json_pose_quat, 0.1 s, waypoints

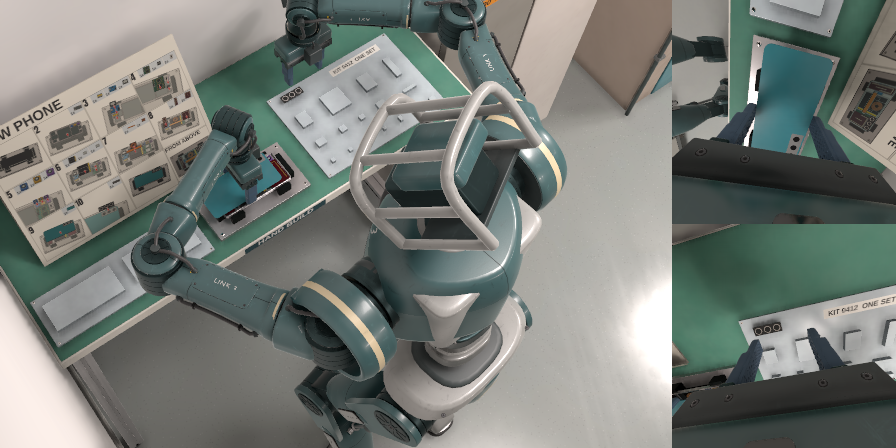R 559 -208 75, 0 -1 -100, -16 -99 1, 64. L 465 64 59, 0 1 -100, 99 -16 -1, 75. Base. Camera -268 618 1725, 29 -34 -90, -71 -70 4
{"right": {"position": [0.559, -0.208, 0.075], "rotation": [0.005, 0.997, -0.078, -0.002], "gripper": 0.064}, "left": {"position": [0.465, 0.064, 0.059], "rotation": [0.003, -0.763, -0.647, 0.000], "gripper": 0.075}, "base": [0.000, 0.000, 0.000]}

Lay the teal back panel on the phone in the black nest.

{"right": {"rotation": [0.003, 0.997, -0.079, -0.001]}, "left": {"position": [0.461, 0.042, 0.047], "rotation": [0.000, -0.763, -0.646, 0.000], "gripper": 0.071}}
